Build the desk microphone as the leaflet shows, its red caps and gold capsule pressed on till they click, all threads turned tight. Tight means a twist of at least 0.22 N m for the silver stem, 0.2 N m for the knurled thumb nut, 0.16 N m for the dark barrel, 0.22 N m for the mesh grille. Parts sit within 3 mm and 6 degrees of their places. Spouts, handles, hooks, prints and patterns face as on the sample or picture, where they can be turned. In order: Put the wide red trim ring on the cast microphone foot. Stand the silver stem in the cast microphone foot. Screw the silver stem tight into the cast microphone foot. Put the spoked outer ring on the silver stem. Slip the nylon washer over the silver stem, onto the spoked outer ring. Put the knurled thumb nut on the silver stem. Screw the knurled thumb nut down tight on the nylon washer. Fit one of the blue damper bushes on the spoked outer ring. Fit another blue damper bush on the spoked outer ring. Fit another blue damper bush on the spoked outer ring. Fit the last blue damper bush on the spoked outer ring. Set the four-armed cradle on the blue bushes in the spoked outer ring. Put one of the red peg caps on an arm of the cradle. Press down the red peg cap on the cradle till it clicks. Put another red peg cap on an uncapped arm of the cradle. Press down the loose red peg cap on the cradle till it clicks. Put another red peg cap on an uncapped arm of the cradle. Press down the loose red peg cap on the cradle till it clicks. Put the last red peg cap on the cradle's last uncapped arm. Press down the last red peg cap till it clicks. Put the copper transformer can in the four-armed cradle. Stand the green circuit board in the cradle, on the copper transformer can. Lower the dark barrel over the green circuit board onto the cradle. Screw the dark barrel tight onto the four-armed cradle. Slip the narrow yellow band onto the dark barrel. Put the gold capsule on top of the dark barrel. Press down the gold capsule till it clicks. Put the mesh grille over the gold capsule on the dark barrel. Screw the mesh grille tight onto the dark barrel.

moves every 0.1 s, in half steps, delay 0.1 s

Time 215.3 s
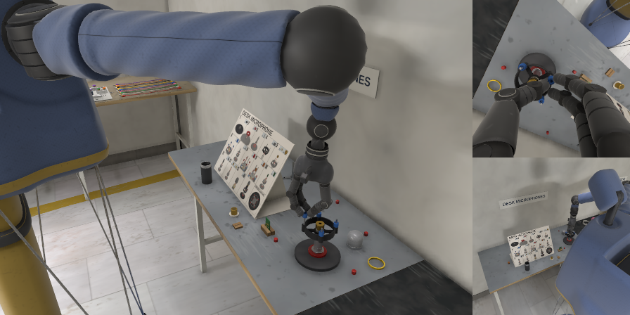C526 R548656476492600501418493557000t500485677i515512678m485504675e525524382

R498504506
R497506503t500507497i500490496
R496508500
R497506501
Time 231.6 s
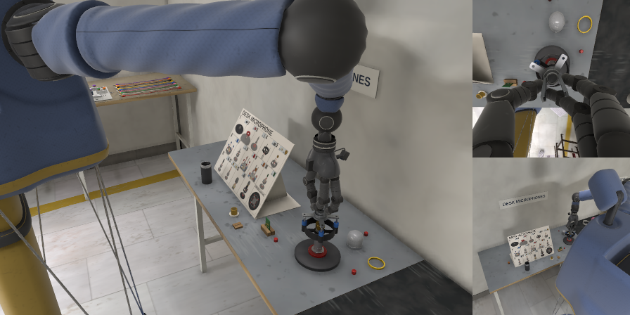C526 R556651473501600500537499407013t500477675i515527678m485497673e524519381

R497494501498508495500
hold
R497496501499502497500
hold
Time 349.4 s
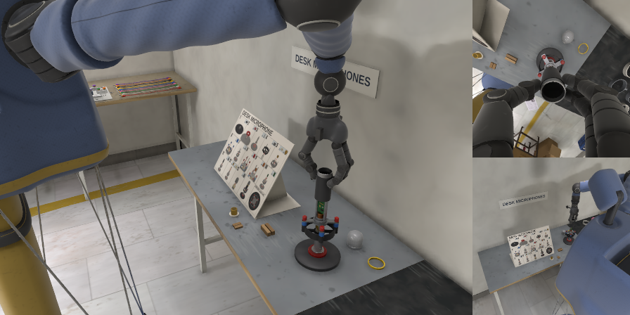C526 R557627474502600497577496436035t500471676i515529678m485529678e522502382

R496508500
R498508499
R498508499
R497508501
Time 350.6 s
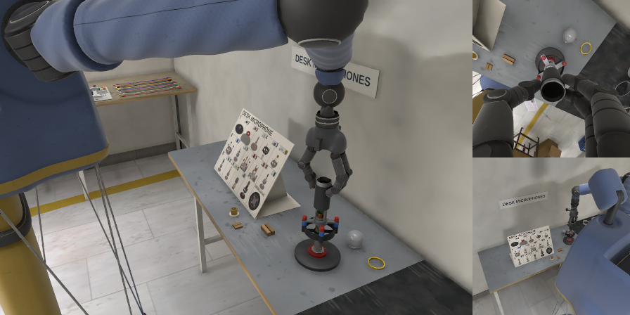C526 R557635474502600497577497436035t500471676i515528678m485528678e524507382

R497506501
R497506501
R496508500
R496508500
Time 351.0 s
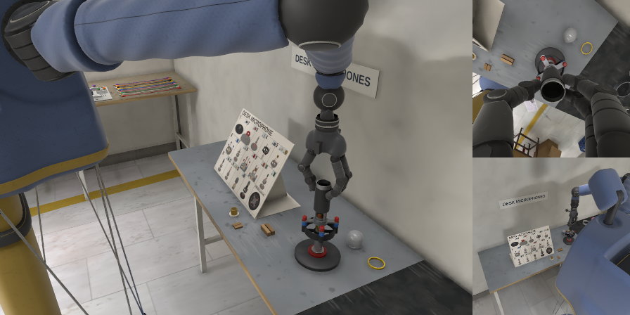C526 R557637474502600497577496436035t500471676i515528678m485528678e524508383

R496508500
R497508501
R497506501
R496506500
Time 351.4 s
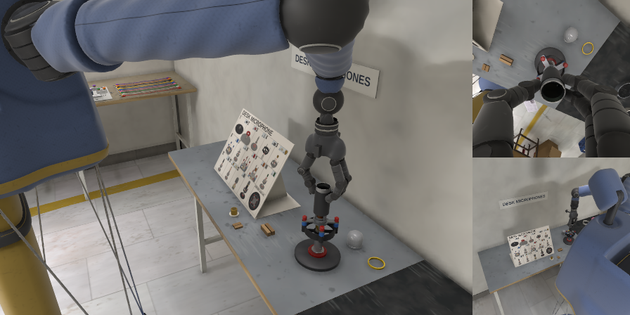C526 R557640474502600497577496436035t500471676i515528678m485528678e525509383

R496508500
R496508500
R497508501
R497506501e500522494
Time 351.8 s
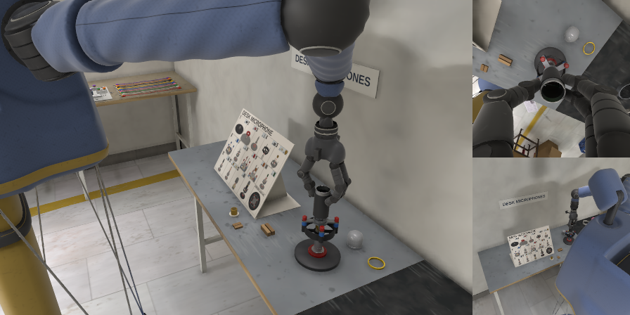C526 R557642474502600497577496436035t500471676i515528678m485528678e525510384

R497506501e500528494
R496508499e501522498
R497508501e501512498
R497506501
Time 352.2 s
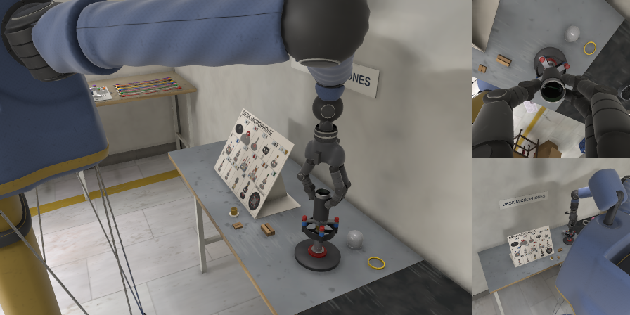C526 R557645474502600497577496436035t500471676i515528678m485528678e525514383

R497506501
R496506500
R497494501
hold
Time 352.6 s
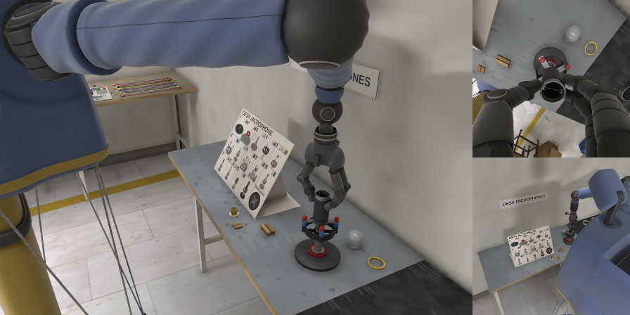C526 R557646474502600497577496436035t500471676i515528678m485528678e525515383

hold
hold
R496496500
hold
R497496501500504500500
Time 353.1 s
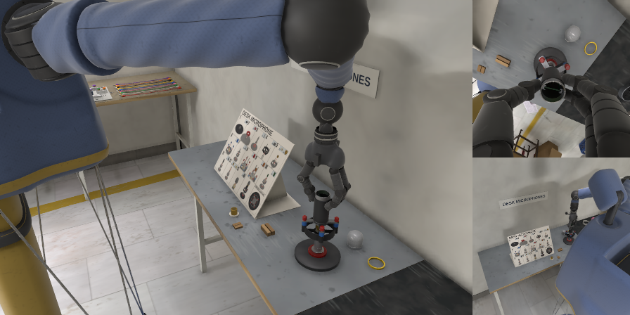C526 R557646474502600497577496436035t500471676i515528678m485528678e525515383

R497498501500530500500
R499498502500560500500
R499498502500584500500
R499498502500596500500e502508505
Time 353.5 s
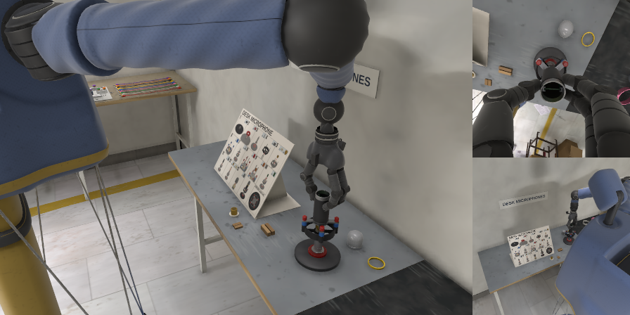C526 R557646474501600497556497417035t500471676i515528678m485528678e526516383

R499498502498602499500
R499498502498602499500
R500498500500604500500
R500498500501604498500e496512492
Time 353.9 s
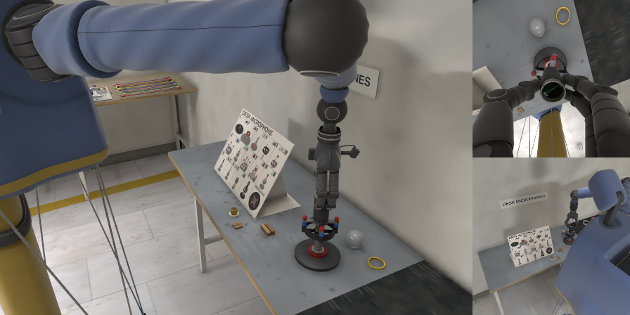C526 R558646474498600497486497401035t500471676i515528678m485528678e526518383

R500498500499604497500
R500498500498602499500
R498498499500602500500e495514490
R499498497501602498500
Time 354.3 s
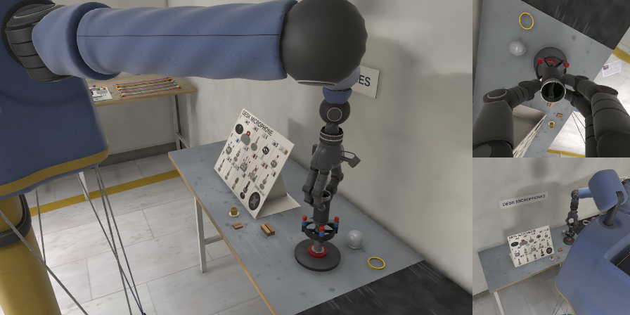C526 R558646474497600499422497438035t500471676i515528678m485528678e525520381

R499498497501600498500
R496498499500598500500e493512489
R496498499500598500500
R496498499500598500500i500491498m500490497
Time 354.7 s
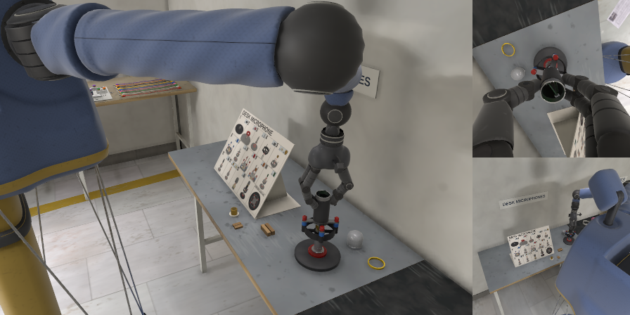C526 R558646473497600502400497505035t500471676i515528678m485528678e523523378

R494498498500598500500e493510489
R496498499500600500500
R494498500500600500500
R494498500501598498500
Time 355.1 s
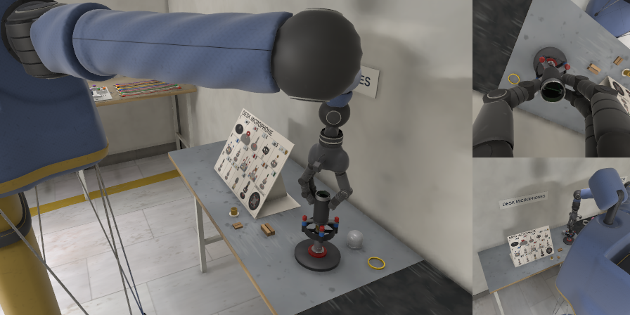C526 R558646473499600503429497570035t500471676i515529678m485528678e522524376

R494498500500596500500
R496498500500596500500e497502497
R495498502500596500500
R495496502498594499500
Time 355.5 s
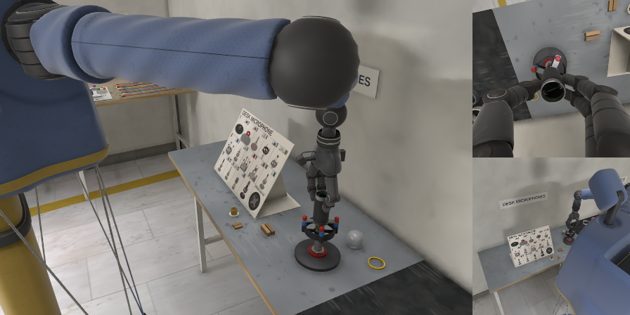C526 R558646473502600503491497600035t500471676i515528678m485528678e521526374

R493498502500594500500e500506500
R495498502500594500500
R495498502500594500500
R495498502500594500500e503504503
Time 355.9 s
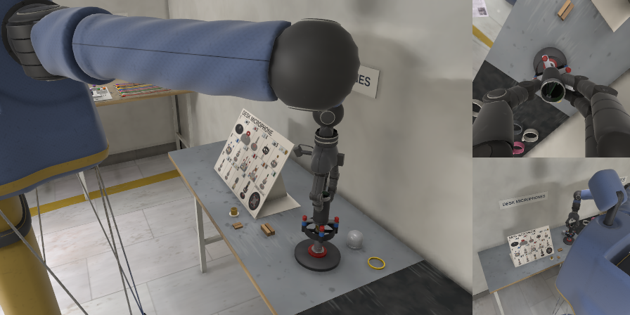C526 R557646473503600502556497583035t500470676i515528678m485528678e521527374

R494498504501594498500
R494498504498592499500
R497498503498588499500
R497498503500570500500
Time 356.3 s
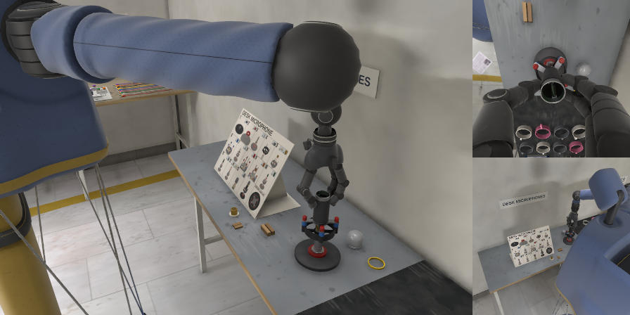C526 R557646473504600499595497530035t500471676i515528678m485528678e522528376

R497498503501538498500e500498500
hold
hold
hold
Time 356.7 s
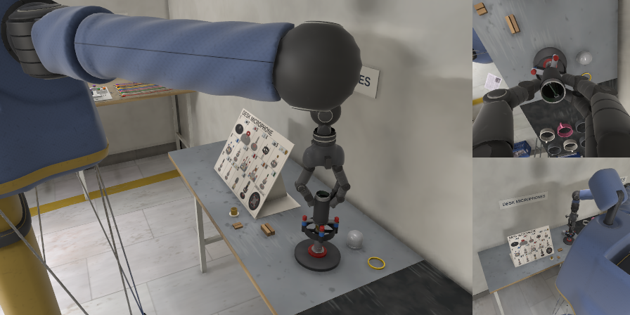C526 R557646473504600499600496505035t500471676i515528678m485528678e523528377

R497498501500496500500t500507498i500495499m500494498
R499498502500488500500t500501500i500499500m500499500
R497498501500462500500t500499500i500501500m500501500
R498498499500434500500t500498500i500503500m500503500
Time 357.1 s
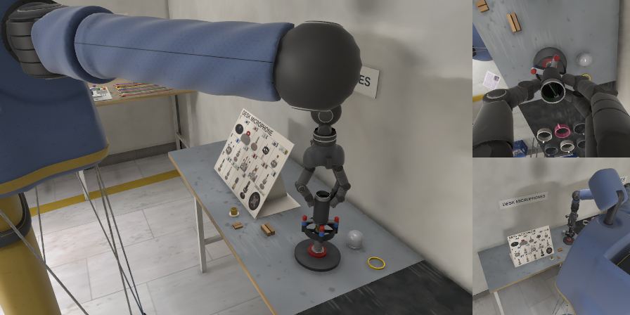C526 R557646473504600499599496512037t500469676i515529678m485529678e523528377

R498498499500414500500t500497500i500504500m500504500e495498492
R499498497500408500500t500497500
R499496497500406500500
R499496497499404502500i500501500e496498492
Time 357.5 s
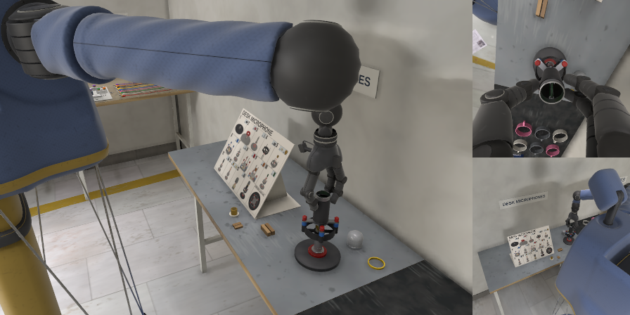C526 R557646473504600501574497567044t500466677i515533678m485533678e522528376

R498496499499404502500t500499500i500501500
R499496502500404500500m500501500e499494497
R500496500500406500500
R500496500500406500500
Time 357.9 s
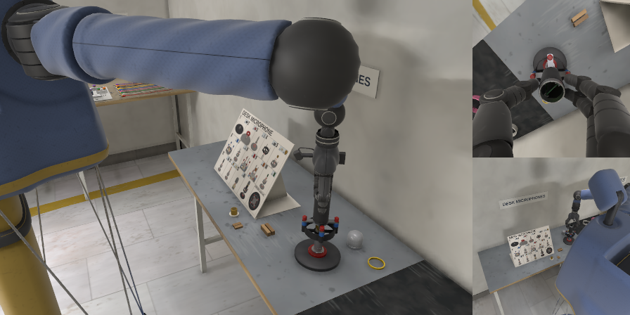C526 R558646473502600503513497599046t500465677i515533678m485533678e521527375

R500496500500404500500e501496503
R500496500500404500500
R499496502500402500500e504490506
R497498503499400502500
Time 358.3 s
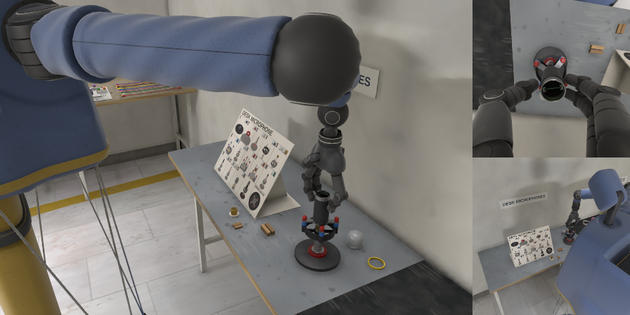C526 R558646473500600503447497585046t500465677i515534678m485534678e522525375

R497496503500400500500
R499498504500402500500e507492511
R499496502500402500500
R499496504498400499500
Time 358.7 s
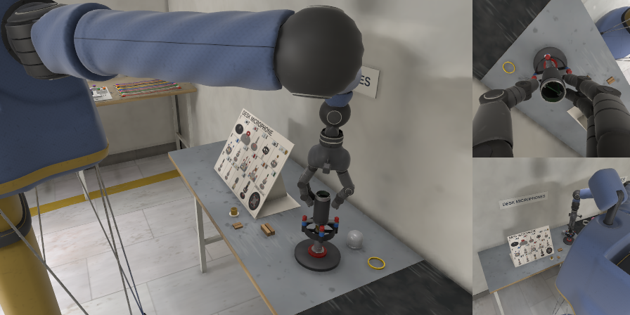C526 R558646473498600502404497528046t500465677i515534678m485534678e523524377

R497496503500400500500e507490511
R495496502500402500500
R495496502501400498500
R495498502500400500500e506494513
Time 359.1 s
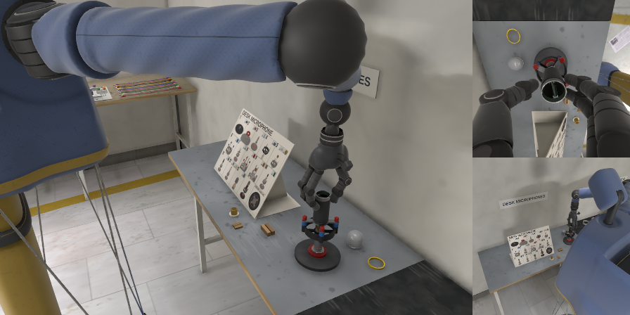C526 R558646474498600499410498457046t500465677i515534678m485534678e524521380

R496496500500400500500
R497496503500402500500
R496498500500402500500t500501500i500499500e502492505
R496498500501406498500t500502500i500498500m500499500
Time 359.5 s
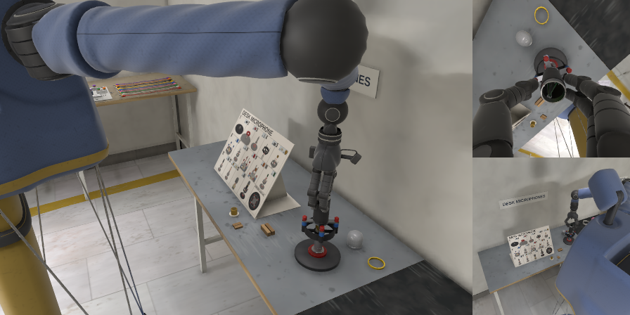C526 R558646474499600498461498408046t500465677i515534678m485534678e525520382

R496496500501412498500t500506498i500495499m500496499
R494496498500438500500t500505500i500495500m500496500
R496496500500472500500t500504500i500495500m500496500
Rt500498501m500496501
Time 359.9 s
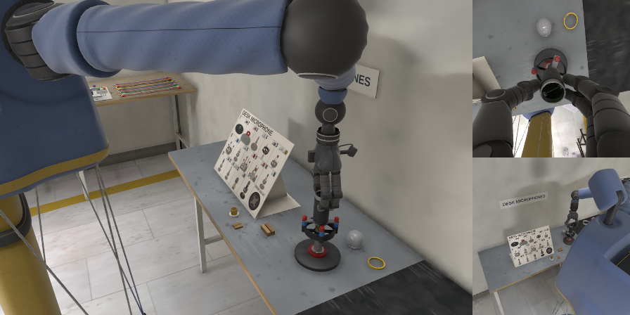C526 R558646474501600498513498401039t500469676i515530678m485531678e525518382

Rt500502500i500498500m500499500
Rt500507498i500495498m500496499
Rt500513496i500492497m500493497
R497498501500520500500i500491497m500492497e501498503
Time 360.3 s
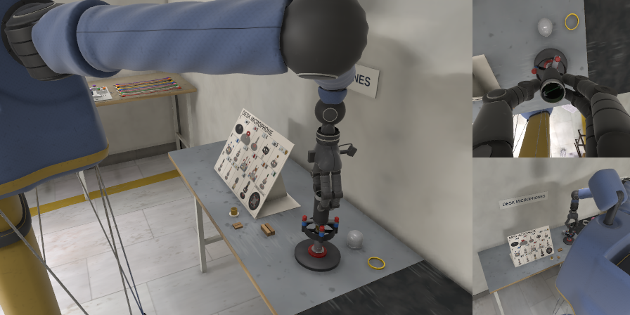C526 R558646474501600498514498401037t500470676i515529678m485530678e525518382

R498496499500552500500t500512497i500490498m500491498
R498496499500580500500
R498496499500594500500e500512500
R497496501500598500500m500490498
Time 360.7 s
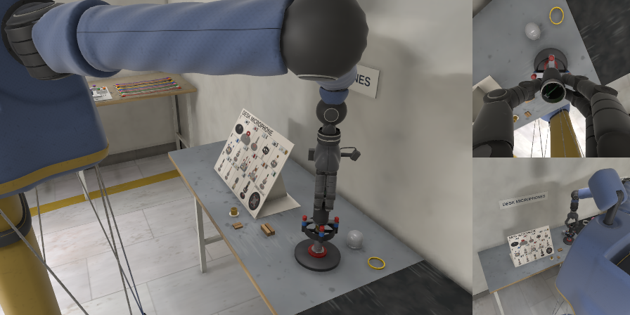C526 R558646474500600498472498404035t500471676i515528678m485530678e525519382

R497496501499600497500
R497498501498602499500e498512493
R497498501500602500500
R497496501500602500500e496510492
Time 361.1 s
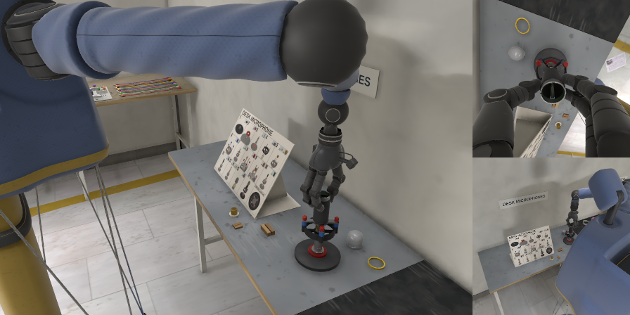C526 R558646473498600499415498447035t500471676i515528678m485530678e525521381

R497498501501600498500
R497498501501600498500
R497496501500602500500e495510490
R497498501500602500500
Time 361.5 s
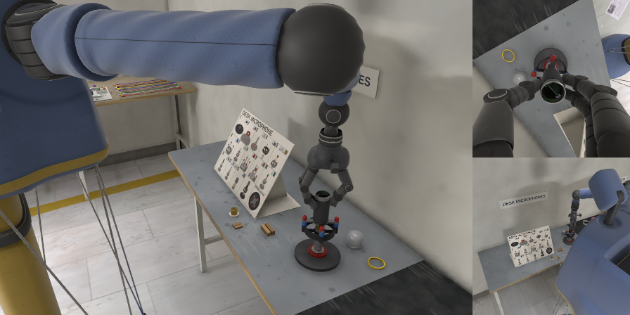C526 R558646473498600500402498517035t500471676i515528678m485529678e524523379

R497498503500600500500
R497498503500598500500e495508490
R497498503501598498500
R499496504499598497500
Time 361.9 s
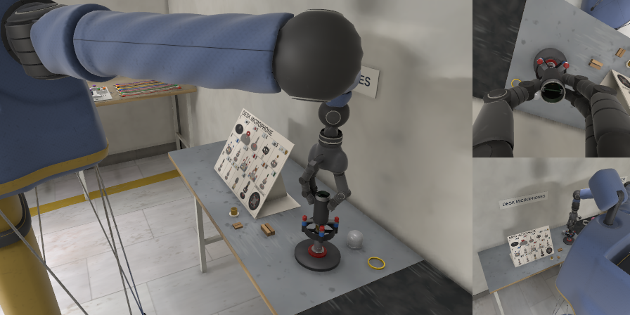C526 R558646473499600502438498578035t500471676i515528678m485529678e523525377

R499498504500596500500e498508495
R499498504500596500500
R499496504501598498500
R499498502501598498500
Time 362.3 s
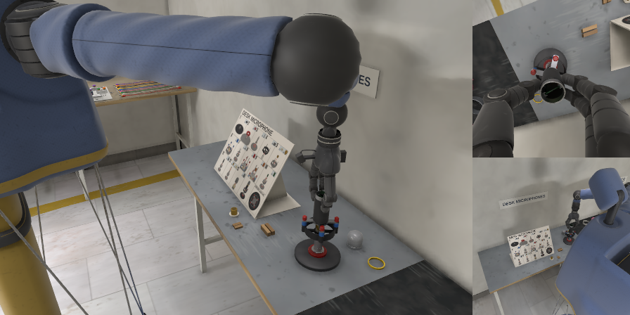C526 R558646473500600502504498600035t500470677i515528678m485529678e522526376

R497498501500596500500e496504499
R499498502500596500500
R499498504501596498500
R499498504501598498500
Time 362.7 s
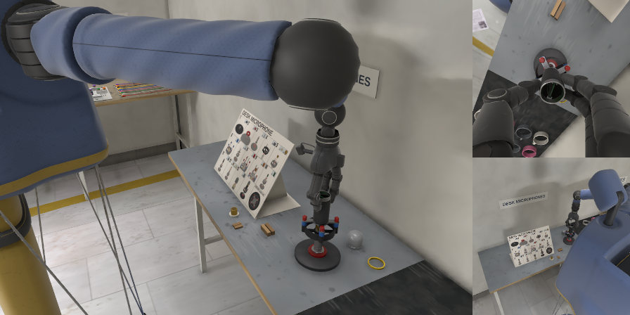C526 R557646473501600502567498574035t500470677i515527678m485529678e522527376

R499498502500596500500e501502503
R499498502500590500500
R499498502498576499500
R497498501499546497500
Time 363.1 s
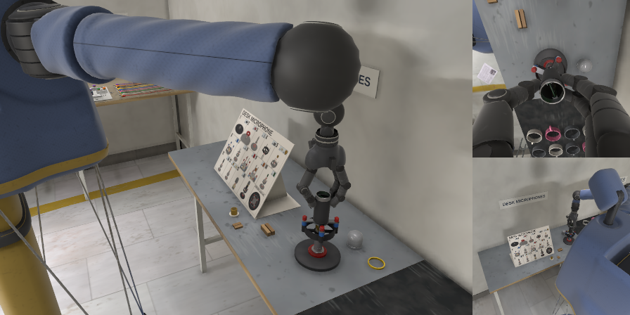C526 R557646473502600501599498516035t500470677i515527678m485529678e522528376

hold
hold
Ri500492498m500493498
R498496499500496500500t500506498i500496499m500496499
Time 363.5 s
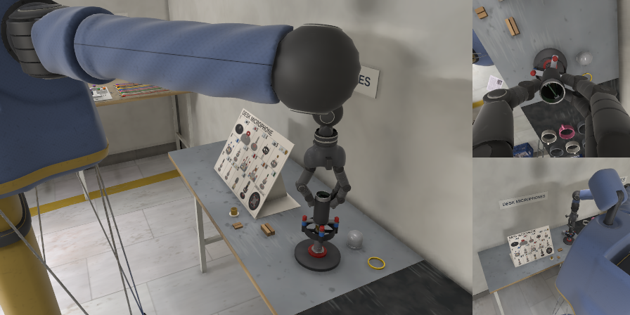C526 R557646473503600500600497503035t500470677i515527678m485529678e522529376

R498496499500488500500t500499500i500501500m500501500
R498498499500462500500t500498500i500502500m500502500
R498498499500434500500t500498500i500503500m500503500e498496495
R498496499500416500500t500497500i500504500m500504500
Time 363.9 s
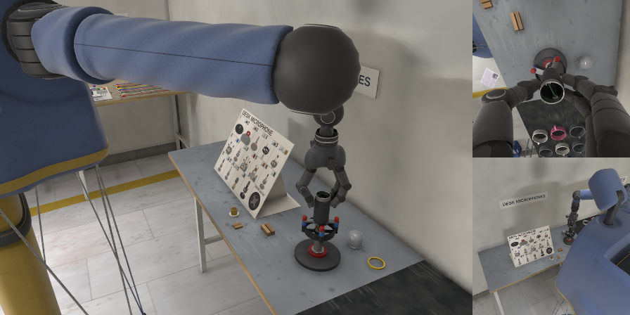C526 R558647473503600501598497522039t500468677i515529678m485530678e522529376

R498496499500408500500t500497500
R498496499500406500500e499492497
R498498499500404500500i500502500
R497496501500404500500
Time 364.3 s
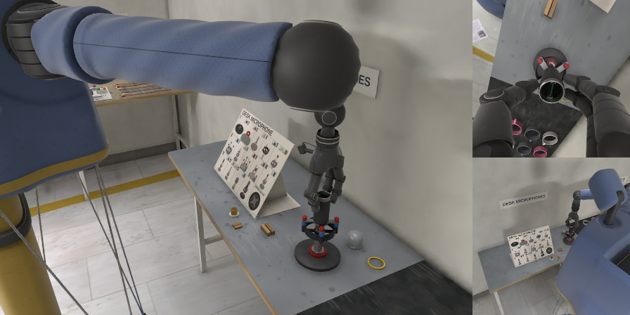C526 R558646473502600502563498577046t500465677i515532678m485533678e522528375

R497498501500404500500
R498496499500404500500e500496500
R498496499500404500500
R497496501500402500500
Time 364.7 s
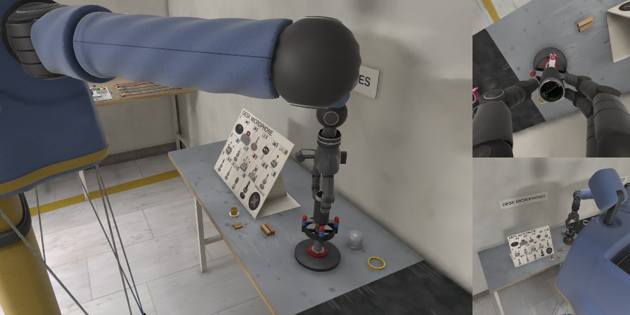C526 R558647473500600502499498600047t500464677i515534678m485534678e522526376

R499496502500402500500e504490506
R497496501500400500500
R499496504500400500500
R497498503500400500500e505492508
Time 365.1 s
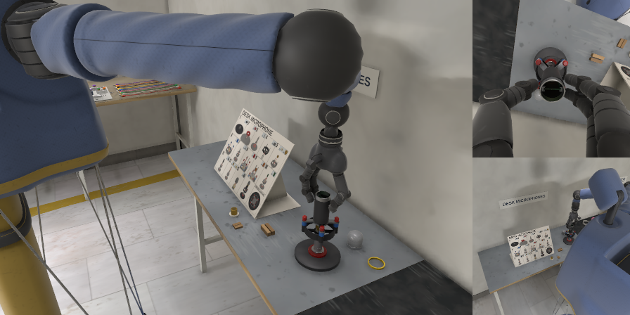C526 R558646473499600502433498574047t500464677i515534678m485534678e523525377

R499496502500400500500
R499496502500400500500
R497498501500402500500
R496496500500402500500e505492510
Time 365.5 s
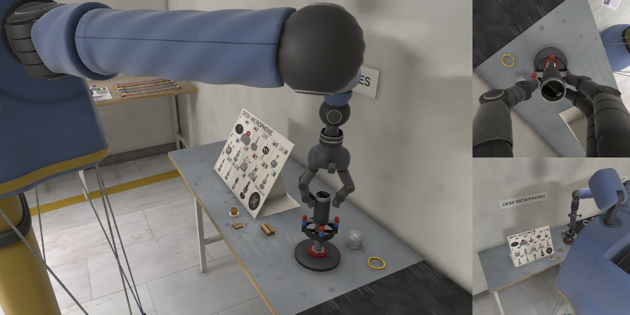C526 R558647473498600500401498510047t500464677i515534678m485534678e524523379

R496496500500400500500
R497496503500400500500
R497498503500400500500e504490506
R495496502500400500500
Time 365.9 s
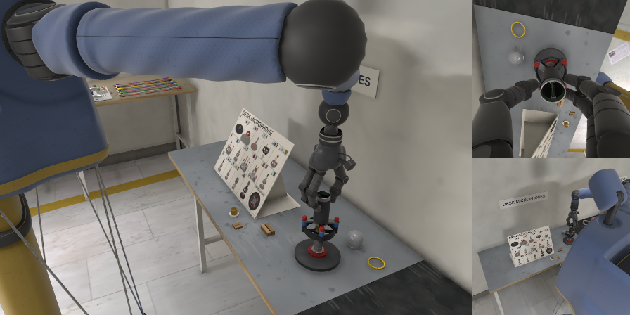C526 R558646474498600499418498442047t500464677i515534678m485534678e525521381

R495496502500400500500
R496496500500402500500t500502500i500498500m500499500e500492500
R496496500500408500500t500503499i500497499m500498499
R496496500500414500500t500501500i500499500m500499500
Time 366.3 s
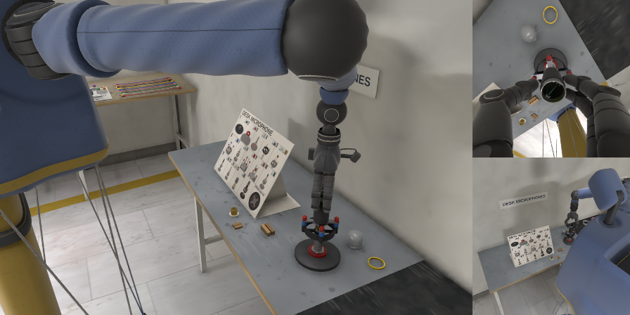C526 R558646474500600498477498403046t500465677i515533678m485533678e525519382

R496496500500442500500t500505500i500495500m500496500
R496498499500474500500
Rt500505500i500495500m500496500
Rt500501500i500499500m500500501
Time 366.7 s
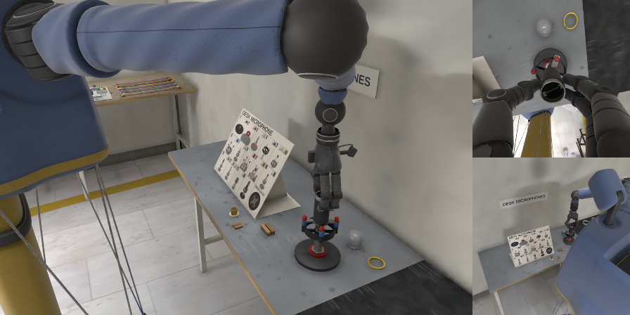C526 R558646474501600497512497401038t500469677i515529678m485530678e525518382

Rt500506498i500496499m500497499
Rt500511497i500492498m500493498
Rt500513496i500490497m500491497
R497496501500502500500
R497496501500524500500t500513496i500490497m500491498e501498503
R497496501500556500500
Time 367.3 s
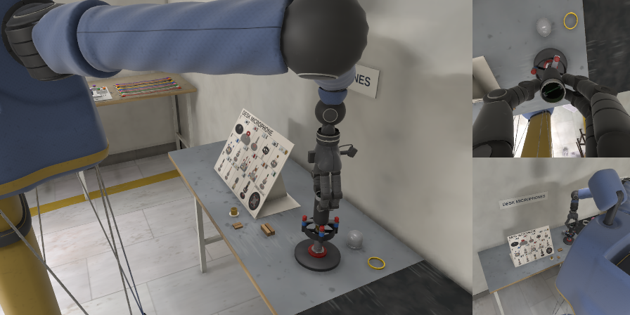C526 R558647474501600497511497401035t500471676i515528678m485529677e525518382

R497496501501580498500
R498496499501594498500e498512495
R498496499500600500500
R497496501500602500500
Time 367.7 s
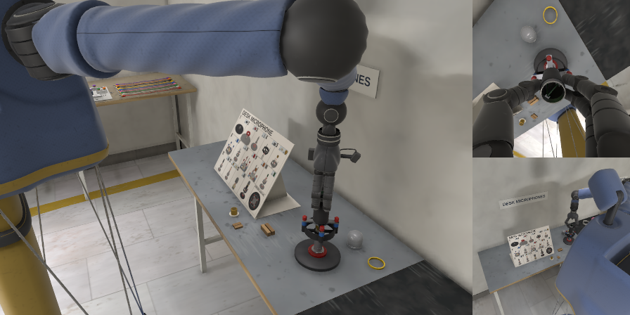C526 R558647474500600498469498405035t500471676i515528678m485529678e525519381

R497496501500600500500e498512495
R497496501500600500500
R497496501498600499500
R497496501498602499500e497508490
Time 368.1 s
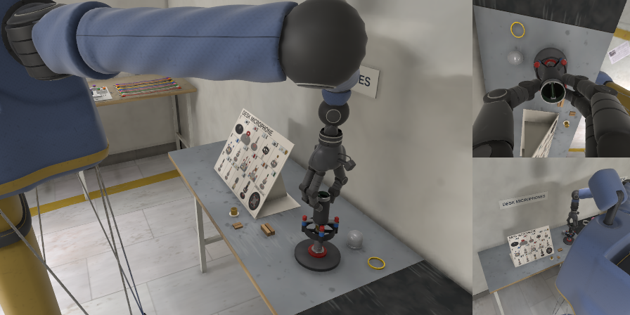C526 R558647473498600499409498459035t500471676i515528678m485529678e524521380

R497496501501602498500
R497496501501600498500
R497496501500600500500e495508490
R497498501500600500500
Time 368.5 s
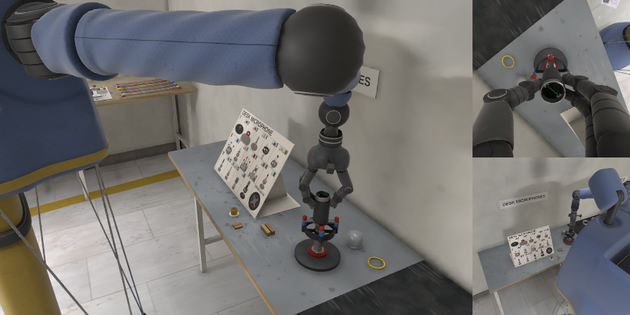C526 R558647473498600501405498530035t500471676i515528678m485529678e523524378

R497496501500598500500
R497496501500598500500
R497498503500598500500e496506492
R497496503499596497500
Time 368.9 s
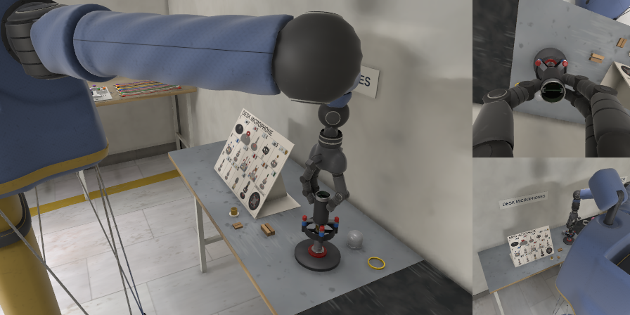C526 R558647473499600502448498586035t500471676i515528678m485529678e522526376

R497496503499596497500
R497498503500596500500
R499496502500598500500
R499496502500598500500e499502497
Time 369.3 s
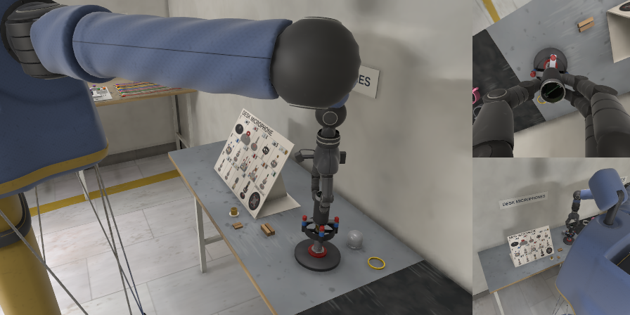C526 R558647473501600502516498599035t500471676i515528678m485529678e522527375

R497498501501596498500
R497496503501596498500
R499496504500596500500e502504501
R499498502500596500500
